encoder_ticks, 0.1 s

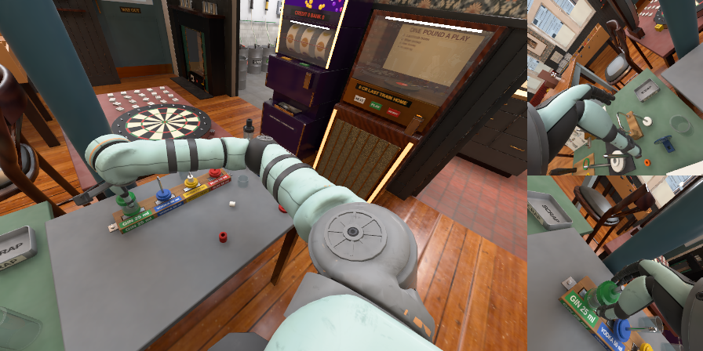R joints 71 48 -55 100 75 -100 98, 581 -143 92, -1 -1 -100, 100 -8 -1, 47, tips 13 9 105, 17 69 106, 3 69 106. L joints 97 75 -61 113 109 -101 93, 516 205 284, 0 0 -100, -100 0 0, 81, tips 13 10 103, 18 -89 104, 3 -90 105. Torso joints 234. Base. Head -52 37. Camera 119 -69 515, 40 -63 -67, -78 -61 11
2854,2593,1417,3186,2898,908,3158,47,13,9,105,17,69,106,3,69,106,3150,2901,1356,3335,3285,901,3104,81,13,10,103,18,-89,104,3,-90,105,234,0,0,2048,1452,2470

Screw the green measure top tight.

2810,2635,1470,3169,2938,1119,2745,47,12,9,105,17,70,106,3,69,106,3150,2901,1356,3334,3284,901,3104,81,13,10,103,18,-89,104,3,-90,105,234,0,0,2048,1452,2470
